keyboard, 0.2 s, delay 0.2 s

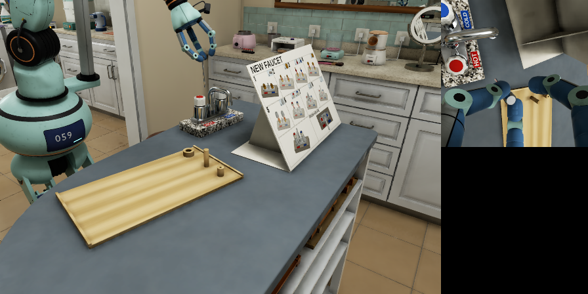R -51 190 985, 45 88 -15, 12 -22 -97, 20, tips 0 -14 147, 22 13 146, -12 8 147. Camera 1292, 0 45 89, 100 0 0

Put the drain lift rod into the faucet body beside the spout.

> a6 f19 w38 i1 q5 j2 x15
